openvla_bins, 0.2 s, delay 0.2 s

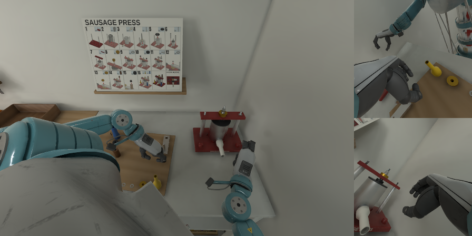R 253 128 557, 34 -12 93, 37 -90 -25, 40, tips 15 19 124, 21 74 125, 4 74 125. L -96 175 591, 0 74 68, -97 -18 19, 13, tips 17 -27 106, 18 -67 108, 6 -43 74. Base. Head 47 42. Camera 627, 0 -74 -67

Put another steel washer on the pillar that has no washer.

128 128 128 128 128 128 107 128 128 128 128 128 128 128 128 128 101 146 127 126 149 149 34 128 128 128 128 128 128 128 128 128 128 128 128 128 128
